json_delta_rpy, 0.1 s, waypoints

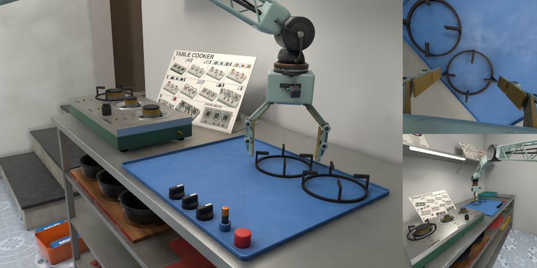R 957 -503 35, 0 1 -100, -71 70 1, 170. Base. Camera 191 -1209 427, 54 79 -30, 83 -56 0

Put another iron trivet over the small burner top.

{"arm": {"position": {"x": 0.1, "y": -0.1, "z": -0.2}, "rotation": {"roll": -0.1, "pitch": -0.1, "yaw": 0.0}, "grip": 0.85}, "base": {"forward": -0.5, "left": 0.0, "turn_left": 0.0}}
